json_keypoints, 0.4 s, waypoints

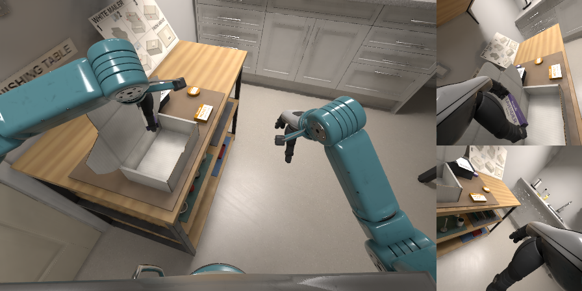R 460 -195 953, 0 0 -100, 100 0 0, 96, tips 15 -12 123, 21 106 124, 4 106 125. L 490 168 1034, -1 0 -100, -91 -43 1, 70, tips 15 -5 124, 21 -90 126, 5 -90 125. Base. Camera 123 -2 1407, 58 -1 -81, -2 -100 0
{"right": {"points": [460.5, -194.9, 1073.1, 402.4, -195.0, 953.2, 518.4, -195.0, 953.1], "thumb": [15.0, -12.0, 123.1], "index": [21.2, 105.6, 124.3], "middle": [4.0, 106.3, 125.3]}, "left": {"points": [490.3, 168.1, 1153.7, 449.0, 149.0, 1034.0, 530.2, 187.1, 1033.5], "thumb": [14.6, -5.4, 124.5], "index": [21.4, -89.8, 125.9], "middle": [4.7, -90.2, 125.3]}, "base": [0.0, 0.0, 0.000]}

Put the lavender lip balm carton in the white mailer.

{"right": {"points": [460.6, -194.8, 1073.1, 402.5, -194.8, 953.1, 518.5, -194.8, 953.1]}, "left": {"points": [497.9, 163.8, 1009.5, 471.1, 137.3, 889.6, 524.2, 190.4, 889.5], "thumb": [14.7, -20.0, 123.9], "index": [21.0, -82.2, 126.1], "middle": [4.9, -83.6, 125.0]}, "base": [0.1, 0.0, 0.000]}
